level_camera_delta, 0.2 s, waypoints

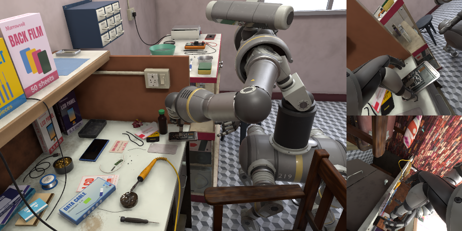R 154 598 895, -95 31 2, -3 0 -100, 56, tips 12 -7 104, 13 85 105, 5 37 62, -8 34 55, -18 33 50. L -1 590 897, 1 100 1, -2 1 -100, 76, tips 12 4 105, 20 -84 105, 5 -85 105, -8 -34 55, -18 -33 50. Camera 1386, -3 50 86, 100 6 0

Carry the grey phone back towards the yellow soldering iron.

R500500500500500500501t500500500i500501500m500500499r500500500l500500500 L505517500501501500499t500499500i500501500m500501500r500501500l500500500
